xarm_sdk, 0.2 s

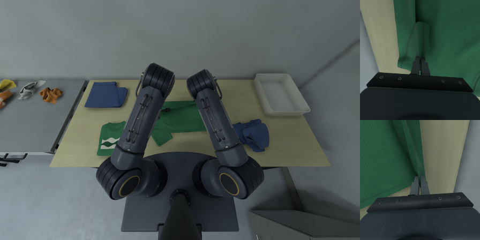R 613 -195 34, 57 1 -82, 82 0 57, 4. L 520 162 41, 53 0 -85, -85 0 -53, 3. Base. Head 0 62. Camera 38 0 813, 47 0 -88, 0 -100 0
right.set_servo_cartesian([613.3, -194.5, 33.7, 145.4, -0.2, 90.3])
right.set_gripper_position(30)
left.set_servo_cartesian([519.6, 162.2, 41.2, -148.3, 0.0, -89.8])
left.set_gripper_position(25)
base.move(0.0, 0.0, 0.0)
head.move(-0.1, 62.1)

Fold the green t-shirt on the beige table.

right.set_servo_cartesian([613.2, -195.1, 31.3, 144.7, -0.2, 90.2])
right.set_gripper_position(12)
left.set_servo_cartesian([515.4, 162.1, 34.5, -147.9, 0.1, -89.7])
left.set_gripper_position(0)
base.move(0.1, 0.2, 0.0)
head.move(0.0, 62.0)
